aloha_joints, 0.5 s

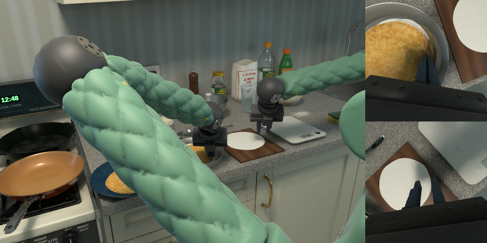R joints -36 117 49 134 -95 91 111, 593 -373 59, 31 -35 -88, -74 -67 0, 23. L joints 131 16 -121 117 -84 36 49, 657 -157 24, 32 -38 -87, -76 -65 0, 3. Torso joints 471. Base. Camera -19 564 561, 69 -61 -39, -67 -74 -4
[2.294, 0.271, -2.120, 2.035, -1.467, 0.636, 0.855, 0.02, -0.631, 2.035, 0.847, 2.342, -1.660, 1.592, 1.932, 0.21, 0.471, 0.000, 0.000, 0.000]

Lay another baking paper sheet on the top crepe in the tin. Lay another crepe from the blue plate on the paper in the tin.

[2.296, 0.275, -2.113, 2.032, -1.453, 0.644, 0.843, 0.20, -0.631, 2.035, 0.847, 2.342, -1.660, 1.592, 1.932, 0.21, 0.471, 0.000, 0.000, 0.000]
